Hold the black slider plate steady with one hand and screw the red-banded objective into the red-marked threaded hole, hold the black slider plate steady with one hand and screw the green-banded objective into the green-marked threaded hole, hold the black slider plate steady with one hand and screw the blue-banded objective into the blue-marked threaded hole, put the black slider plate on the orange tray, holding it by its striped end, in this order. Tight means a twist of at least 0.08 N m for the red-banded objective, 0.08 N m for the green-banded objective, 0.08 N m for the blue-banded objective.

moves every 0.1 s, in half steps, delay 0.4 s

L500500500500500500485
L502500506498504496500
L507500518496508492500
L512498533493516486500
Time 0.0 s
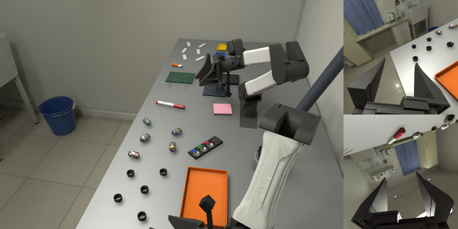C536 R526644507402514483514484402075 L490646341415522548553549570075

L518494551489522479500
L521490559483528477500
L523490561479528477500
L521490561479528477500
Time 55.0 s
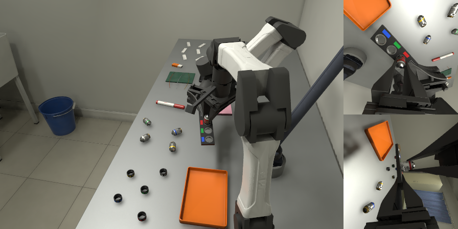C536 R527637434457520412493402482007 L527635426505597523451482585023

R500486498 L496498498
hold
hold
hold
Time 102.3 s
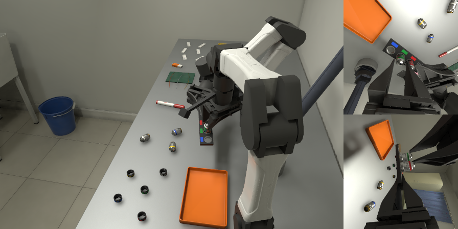C536 R527637434457521412492402481007 L525635417506597524450483585031

L504498500491384470500
L504498500491384470500
L504498502493384470500
L504496502493384472500
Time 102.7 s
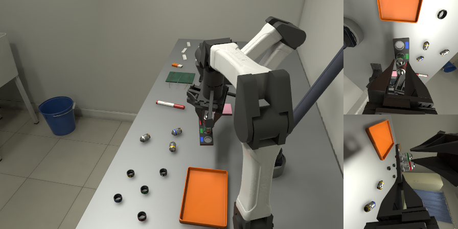C536 R527637434457521412492402481007 L526635417507597524402501522031

L502498500493382470500
L502498502493382470500
L502498502493382470500
L502496504495384470500
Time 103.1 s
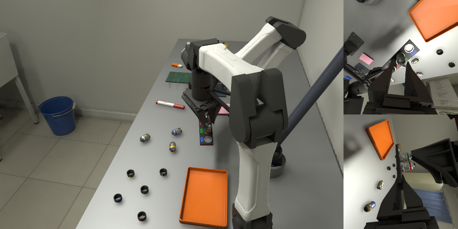C536 R527637434457521412492402481007 L526634417507597525419520445031

L500496502495384470500
L498500502495390472500
L500512506495414480500
L502524508497440486500
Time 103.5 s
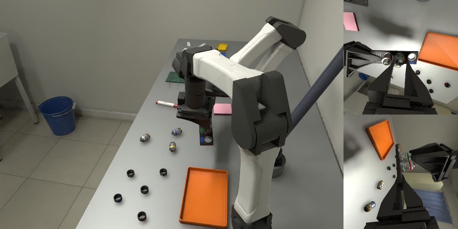C536 R527637434457521412492402481007 L527634417507597524489525404031

L500520506496456490500
L500508502498470494482
L500498502502520506500
L498498500505574518500
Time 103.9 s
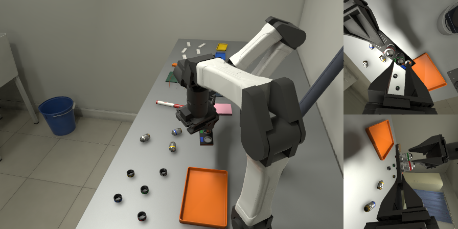C536 R527637434457521412492402481007 L527636418506597525555517418031

L502498498507610528500
L504500498507618530500
L500500496507618530500
L500498496507618528500
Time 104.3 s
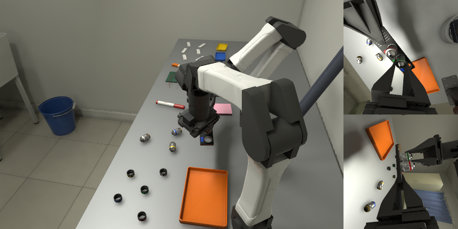C536 R527637434457521412492402481007 L527638418506597524558516420023

L500500496505620528500
L498500494505618530500
L498500494505616528500
L496498494505616528500
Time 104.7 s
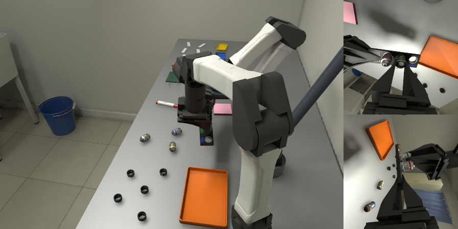C536 R527637434457521412492402481007 L527638418505597525480525405023

L496498494505616528500
L496496494505618530500
L496496494505618530500
L496496494504618532500
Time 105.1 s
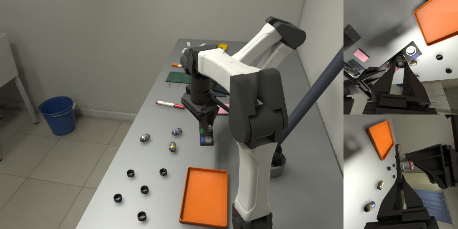C536 R527637434457521412492402481007 L527638418506597525414517452023

L496496494504618532500
L496496496505616530500
L494496496504616532500
L494496496504616532500
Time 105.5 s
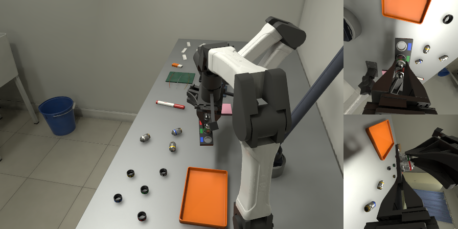C536 R527637434457521412492402481007 L526638418506597525405498530023

R502484496 L492496496504616532500
L492496496505608530510
R502484498 L496496498503574522508
L494496498501534512500
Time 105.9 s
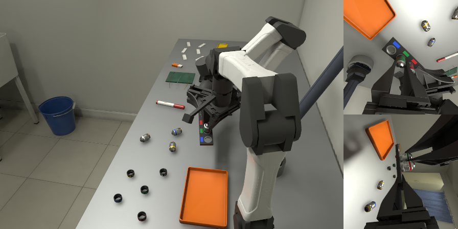C536 R527637434457521412491402481007 L526638418507597524458481589023

hold
hold
hold
hold
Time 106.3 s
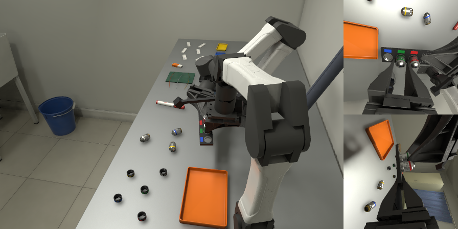C536 R527638435457521412492402481007 L526638419506597524520476595031

hold
L498490494498486496500
L498480492498466490500
L498482494497432482500
L500492496493404476500
L498502496491388472500
L498502496491382470500
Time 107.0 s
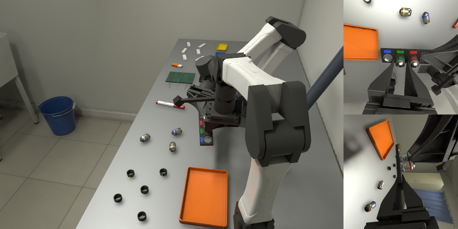C536 R527638434457521412492402481007 L526637418506597523519476595031

L500500496491382470500
L500500498491388472500
L502512500493412478500
L506524504495440484500
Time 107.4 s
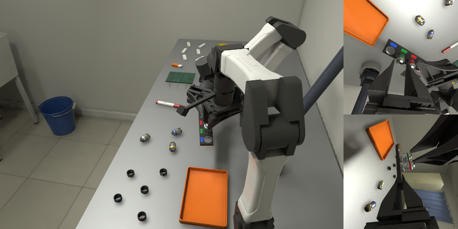C536 R527638434457521412492402481007 L526635417507597524460481590031

L504520504497456488500
L500508504496462490500
L498502502498474494500
hold
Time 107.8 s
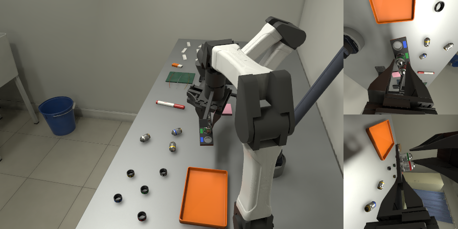C536 R527638434457521412492402481007 L526636417507597524408497539031

hold
L500502502500500498482
L500502502
hold
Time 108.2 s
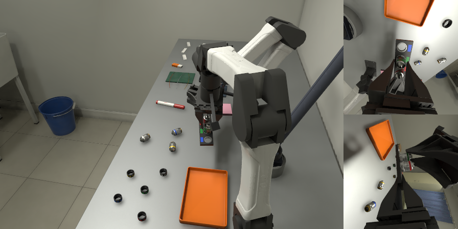C536 R527638434457521412492402481007 L526638417507597524401503514031

hold
L500502502500506502500
L500500502503544512500
L498500502505586522500
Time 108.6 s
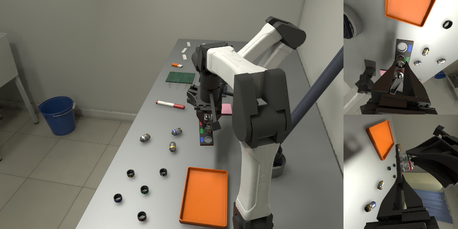C536 R527638434457521412492402481007 L526638417507597524401504513023

L498500502507610530500
L498498502507616530500
L500498502507618530500
L500498502507620530500
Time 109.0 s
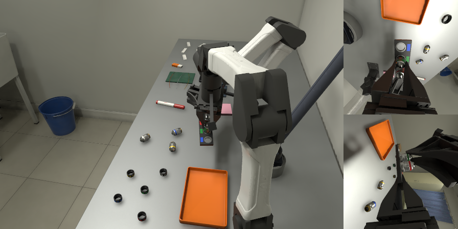C536 R527638434457521412492402481007 L526638417507597524405499532023

L500498500507620530500
L500498500507614528500
L504496498503578520500
hold
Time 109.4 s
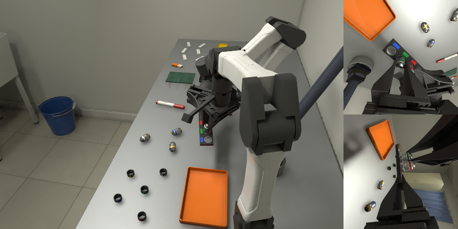C536 R527638434457521412492402481007 L526638418506597523458481589023

L502496494500514504500
hold
hold
L504498496498508502510
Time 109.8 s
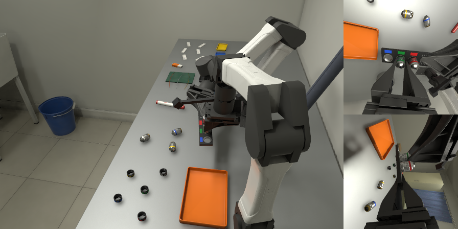C536 R527638434457521412492402481007 L525638419505597524517475595023

L502496494498508502508
hold
L502496498
L502496500
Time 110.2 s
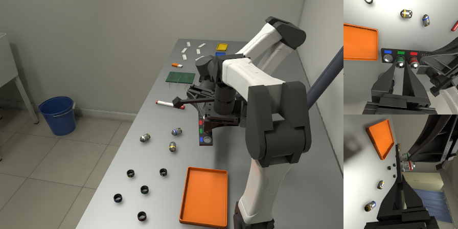C536 R527638435456521412492402481007 L525638419505597524518475595023

L498488496502500500500
L494478496502498500507
L488472503502494494500
L475476513503488488500
L459496528503482480500
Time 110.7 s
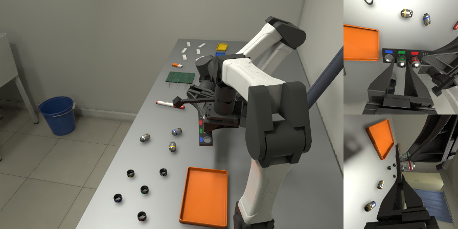C536 R527638434457521412492402481007 L525638418505597523521476595031

L448516544503480474500
L441530551505478470500
L439534553508478468500
L439534551508476468500
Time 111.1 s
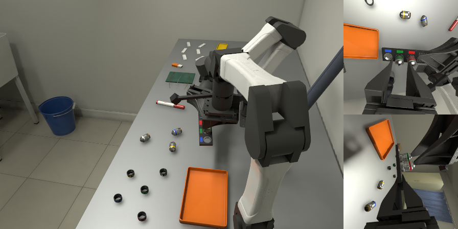C536 R527638434457521412492402481007 L523634419508597525515474595038

L443536551507476470500
L453546552503474472500
L463556552499474472500
L467562552495474472500
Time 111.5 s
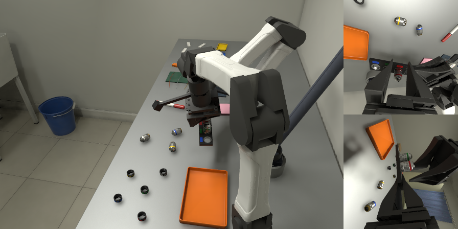C536 R527638434457521412492402481007 L513639428522593529496471595038

L472562551493474472500
L476562549493474472500
L484558545493476474500
L488546533495484480500
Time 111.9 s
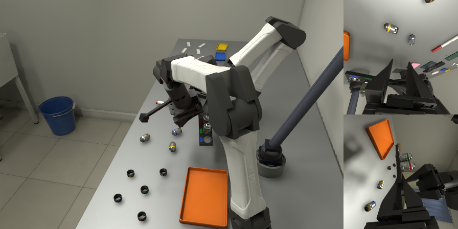C536 R527638434457521412492402481007 L504647438535587536474472592038

L493530522497490488500
L495516512498494494500
hold
hold
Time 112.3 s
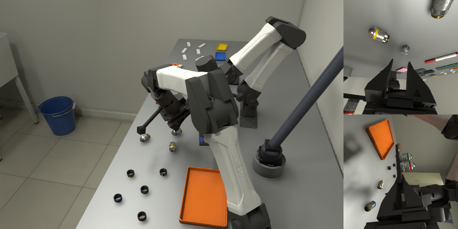C536 R527638434457521412492402481007 L500659447544581538455483588038

hold
L502514506500498498500
L508524510
L511536513
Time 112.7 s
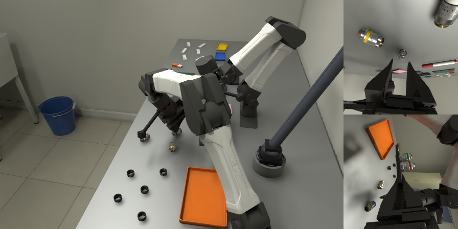C536 R527638434457521412492402481007 L499662450547579539450487586038

L517542517498500500500
L517536515
L514524511
L508514504
hold
